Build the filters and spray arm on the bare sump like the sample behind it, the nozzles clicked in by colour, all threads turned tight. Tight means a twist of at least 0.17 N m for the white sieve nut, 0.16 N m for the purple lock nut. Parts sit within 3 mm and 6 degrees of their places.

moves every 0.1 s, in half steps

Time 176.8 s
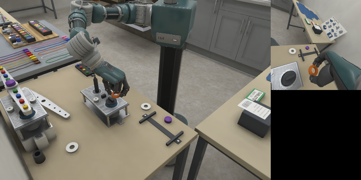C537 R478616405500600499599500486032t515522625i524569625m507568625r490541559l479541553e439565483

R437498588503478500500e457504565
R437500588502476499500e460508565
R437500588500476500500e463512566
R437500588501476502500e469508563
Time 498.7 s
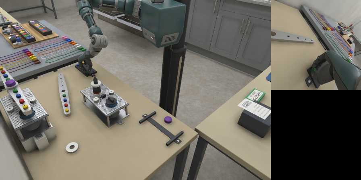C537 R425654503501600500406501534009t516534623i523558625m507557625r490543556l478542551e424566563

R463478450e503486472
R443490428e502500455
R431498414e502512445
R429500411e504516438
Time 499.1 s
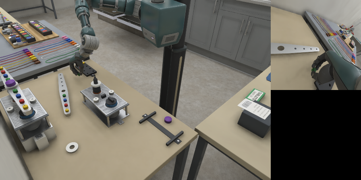C537 R415651490501600501406501534009t515534623i523558625m507557625r490543556l478542551e425566554

R429498414e506520437
R432500418e509520437
R448502434
R465504453
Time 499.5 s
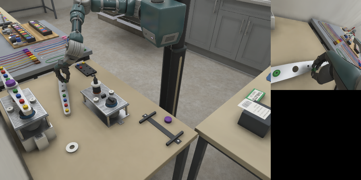C537 R401651474502600501406501534009t515534623i523558625m507557625r490543556l478542551e426569541

R484502477
hold
R502500499
hold
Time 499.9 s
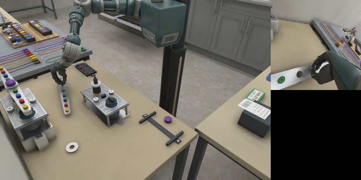C537 R398651471501600500406501534009t515534623i523558625m507557625r490543556l478542551e427571539

R502500499500500503500
R501500502499500508500t500506499i500499500m499495498
R501500502497500512500t500505499m499496498
R501502502r500500501
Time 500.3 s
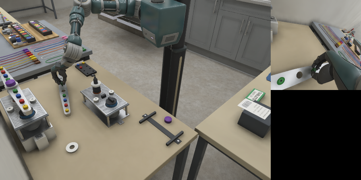C537 R398652471496600499406497534009t515534624i524558625m506558625r490543556l478542551e427570539

R503502500t500504499m500495498l501499501
R503504500501500502500i500500499
R503504500m500496498r500499501
Rl500500501
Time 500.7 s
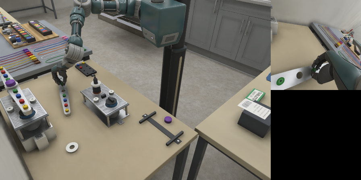C537 R398652471495600499406495534009t515533624i524558625m506557625r490543557l479541552e427571539

Rt499502500i500501501m500498499r500499502l500500502
Rt499502499
Rt500503499i500498500r500500502l501499502
R502500499
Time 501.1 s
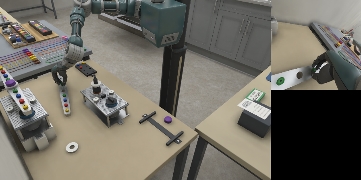C537 R398652471495600499406495534010t515533624i524559626m506557625r490542559l478541554e427571539

R502500499502500496500
R500500497502500493500
R500500497501500494500
R502500499500500497500
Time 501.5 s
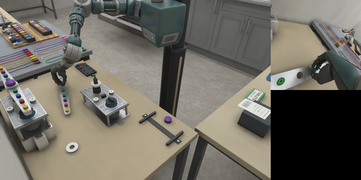C537 R398653471498600500406498534009t515533624i524557625m506557625r490542560l479540554e427571539

hold
hold
R501500502494500502500
R502500503488500502500
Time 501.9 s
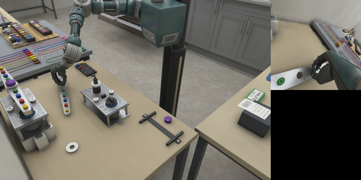C537 R398653471498600499406499534009t515533624i524557625m506557625r490542560l479540554e427571539

hold
hold
hold
hold
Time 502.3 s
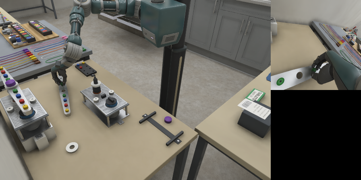C537 R398653471498600495406500534009t515533624i524557625m506557625r490542560l479540554e426571541

hold
Rt500502500i499500500m500499500
R503498500t499500500i500499500m500499500
Rt500499500i500501500m500501500
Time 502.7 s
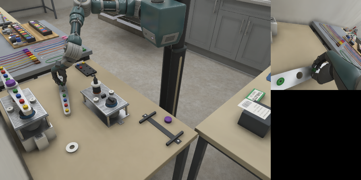C537 R398652471498600495406500534010t515532624i524558625m506557625r490542560l479540554e426571541

Rt500498500i500502500m500502500
Rt500498500i500503500m500503500
Rt500498500i500503500
Rt500499500i500504500m500504500r500500502l500500502
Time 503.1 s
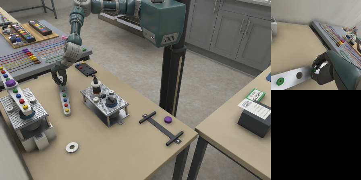C537 R398652471498600495406500534015t515530624i524560625m506560625r490542560l479540554e426571541

hold
Ri500503500m500503500
Rr500500502l500500502
R502498499
R502494499r499500502l500500502
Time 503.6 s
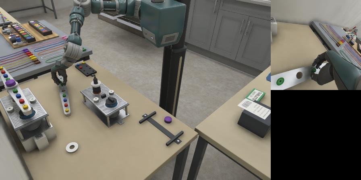C537 R398652471498600495406500534019t515529624i524564625m506563625r490542563l479540557e426571541

R503490500502500499500r499500502
R504490499508500497500e504494486
R504494499509500495500r500499501l500499501e506492482
hold
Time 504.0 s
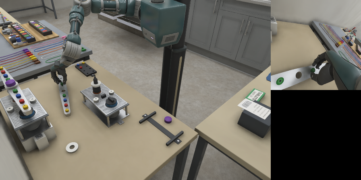C537 R398651471500600499406500534019t515529624i524564625m506564625r490541565l478540559e427570540

Rr500499501
hold
hold
R503498500t500505500i500496500m500496500l501500500
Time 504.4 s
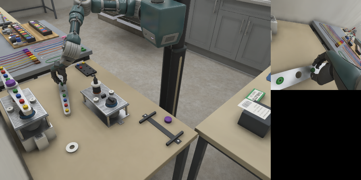C537 R398651471501600500406501534019t515529624i524564625m506563625r490540566l478539559e427570540

hold
R501498502i500495500m500496500
R503498500t500504500i500495500m500496500
R503498500502500499500t500504500i500495500m500496500
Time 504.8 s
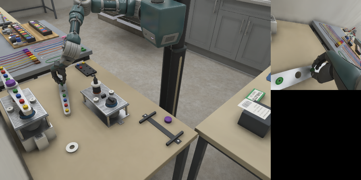C537 R398651472501600500406501534008t515535624i524558625m506558625r490540566l479539559e427569540

Rt500504500i500495500m500496500
Rt500504500i499500500m500496500
Rt500499500i500501500m500496500
Rt500501500i500498500m501500500
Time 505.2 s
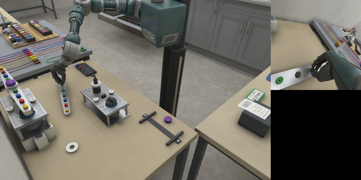C537 R398651472501600500406501534005t515536625i524557626m506554626r490540566l479539559e427569540

Rt500505498i499495499m500499499r500500499l500500499
Rr500500497l500500498
Ri499496499m499498499l500500497
Rt501504499m500497499r500500497
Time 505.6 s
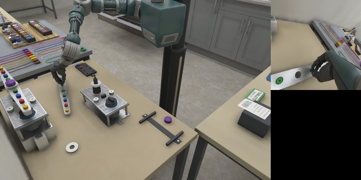C537 R398651472501600500406501534002t514538624i524555626m506555625r490540563l478539557e427569540

R504504499r500501498l501501498
R503508498r500501498
R505508496m500498499
Rt501505499l500500499
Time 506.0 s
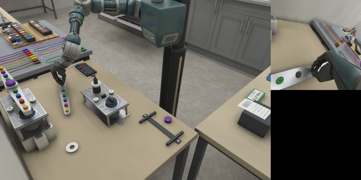C537 R398651471501600500406501534002t515538624i524555626m506555625r490541561l479540555e427570539

Rr500500499
Rm500497499l500500499
R503506500r500501498
R503510500l500501499
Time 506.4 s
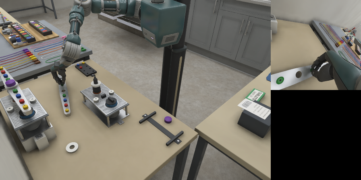C537 R398651471501600500406501534001t515538624i524555626m506555625r490542560l478540554e427570539

R504516502
R504516502
hold
R503512500
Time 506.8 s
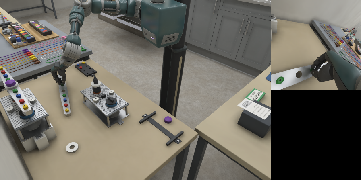C537 R398652471501600500406501534001t515538624i524555626m506555625r490542559l478541554e427570539

hold
hold
R504518502
R504522502
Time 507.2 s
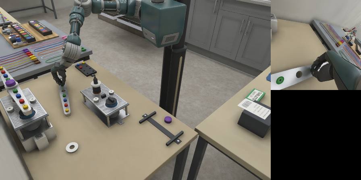C537 R398653471501600500406501534001t515538624i524555626m506554625r490542559l478541554e427571539

hold
hold
R506522501
R506526501
hold
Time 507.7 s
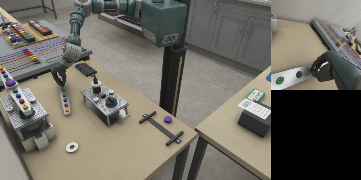C537 R398653471500600500406500534002t514538624i524555626m506554625r490542559l478541554e427571539

R506526501502500499500
hold
hold
R503508500
R503494500
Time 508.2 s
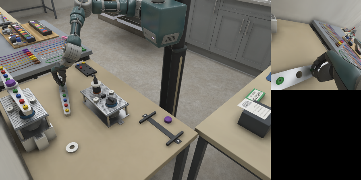C537 R398653471500600500406500534002t514538624i524555626m506555625r490542559l478541554e427571539

R503490500
hold
Rt501506498i499496498
Rt500503499i500498499
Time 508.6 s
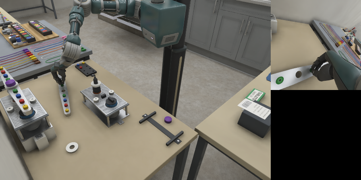C537 R398652471501600500406501534000t515542623i523552625m506552625r490542559l478541554e427571540

R501498502t500501500m499500500
R504492515500498500500t500497500i500503500m500503500r500499502l501499501
R508484532500496500500t500490501i501509501m500510501r500498503l500500502
R514486566500492500500t500486501i500514501m500513501r500499503l501498504e490474567
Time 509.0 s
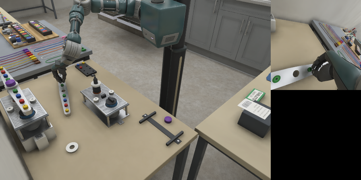C537 R399650475501600500405501533001t515539623i523555625m506556625r490541561l478540555e426569543

R516494594500488500500t500488501m500511501e489472593
R520500612500484500500m500506500r500500502l501499503
R521500613500484500500r500500502l500500502
R521498613500484500500r500500502
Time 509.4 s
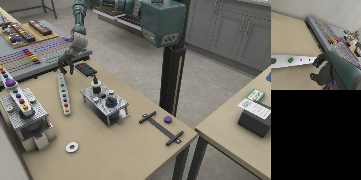C537 R402649496500600500403500523024t515528624i524566626m506566625r490540564l479539558e424564565

R523500612502484499500r500500502l500500501e513514632
R522500611502484499500r500500502e524524639
R519502605500486500500e534536636
R516506582500490500500e535532608
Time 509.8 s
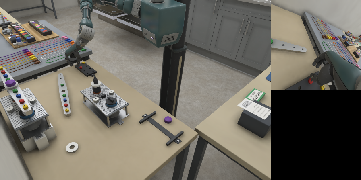C537 R405649519500600500401500512024t515527624i524566626m506567625r490540566l478539559e429568593

R512510554502494499500
R506506523502496499500
hold
hold
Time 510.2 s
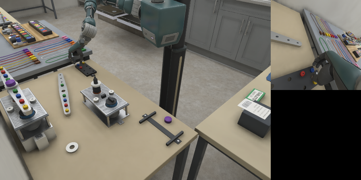C537 R407651527501600500400501508024t515527624i524566626m506567625r490540566l478539559e433571602

R502500499
hold
hold
R500500500
hold
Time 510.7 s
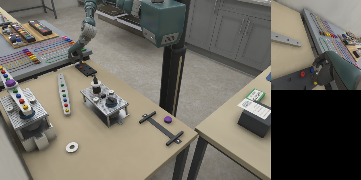C537 R406651527501600500400501508024t515527624i524566626m506567625r490540566l478539559e432571602

hold
hold
R501512502
R501526502
R501530502e498526504
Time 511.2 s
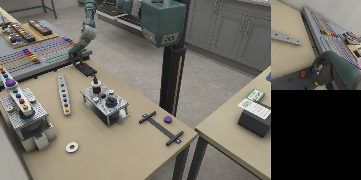C537 R406655527501600501400501508024t515527624i524566626m506567625r490540566l478539559e432573601

R502522499e499530506
R503512500
hold
hold
R501510502501500502500t500502500i500496500m500497500
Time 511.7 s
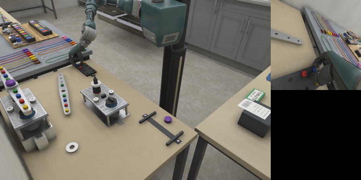C537 R406655527501600500400501508024t515527624i524566626m506567625r490540566l478539559e432576602

Rt500504500i500494500m500495500
Ri500494500m500495500
Rt500505500i500494500m500500499
Rt500506500i500498499
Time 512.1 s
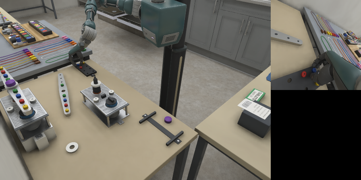C537 R406655527501600500400501508022t515526625i524561626m506565626r490540566l478539559e432576602

Rt500507500i500499499
R504512502t501508499
Rt501509499
Rt501507498i499497499m500499500
Rt501511497i499495498m500497499r500500498l500500498
Rr500500497l501500497
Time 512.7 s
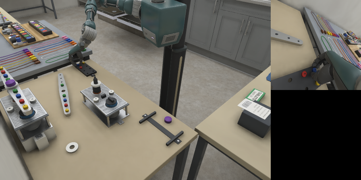C537 R406655527501600500400501508015t514532624i524561625m506564624r490540565l478539559e432576602

Rt501509498i499494499
Rt501508498m500499500r500500497l501501497
Ri499494499m500499500r500500497
Rl500500498
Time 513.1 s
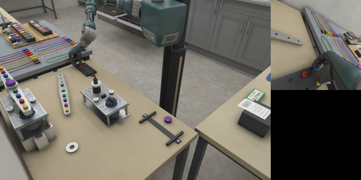C537 R406655527500600500400500508010t515536623i524561626m506562624r490540561l479540555e432576602

Rt501506499m500499500r500500497l500500498
R504508502l500500498
hold
Rt501506499i498493498m500498500r500501498l500501498
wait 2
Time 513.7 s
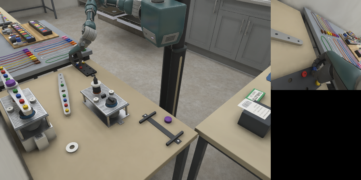C537 R406655527500600500400500508009t515537623i524561626m506562625r490541558l478541552e432576602

R502508503t501507498i499492498m500498499r500501498l500501499
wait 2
R504498502r499501499
R503488500
R501474494
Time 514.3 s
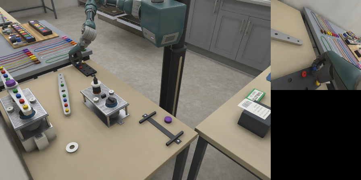C537 R406655527501600500400501508008t515537623i525559626m506562624r490542556l478542551e432576602

R498464481
R491468451t501504499i498496499m500499500
R484480418r500500501e468484421
R477490401l501500501e464486401
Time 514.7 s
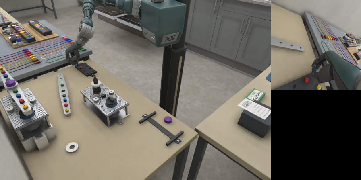C537 R404649518501600500400501508009t514536624i524559626m506562625r490542556l478542551e429573594

R475494395i499496498
R476498396
R476500399
R477502401t501506498e489504406
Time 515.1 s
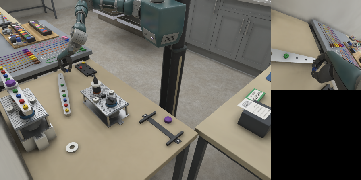C537 R398648496501600501400501508009t514536624i524559626m506562625r490542557l479542552e423573573

R479506407t501507498i499495499
R484512428t501508498m500498499r500501499l500500499
R491516453i499494499m500497499
R498512478t501507498i499494498m500498499
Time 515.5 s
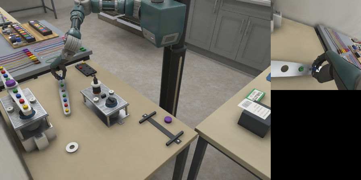C537 R395651481501600501400501508009t514537624i524559626m506562625r490543556l478542551e423575558

hold
hold
hold
Rt502505499i500496499m500499500
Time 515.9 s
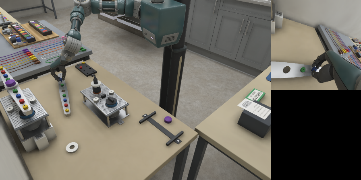C537 R395652480501600500400501508008t514537624i524559626m506562624r490543556l478542551e423576557

R502500499500500503500r500500501l500500501
R504500499502500516500t502504499i499497499r500499501
R509502498504500527500t501504499r500499502l501499502
R510502497503500520500t501503499i499497499r500499502
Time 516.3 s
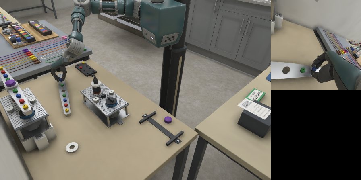C537 R395652480491600502401491509009t515536624i524559626m506562625r490542557l478541552e423576555

R506502498502500509500l501499502
R501504502m500500499r500500501
Rr500500501
R503502500l500500501
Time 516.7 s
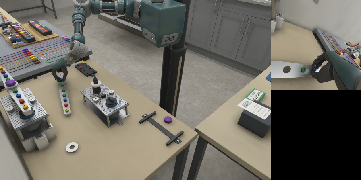C537 R395653480487599502401487508009t515536624i524559626m506562624r490542559l479540554e423576554

Rt500503499m500499500r500499501
hold
hold
hold
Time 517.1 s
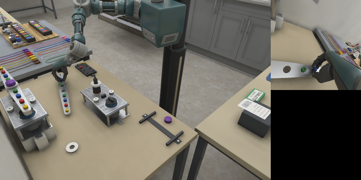C537 R395653480487599502401487508009t515536624i524558626m506563625r490541560l478540554e423576554

hold
R503498498
Ri500499500
hold
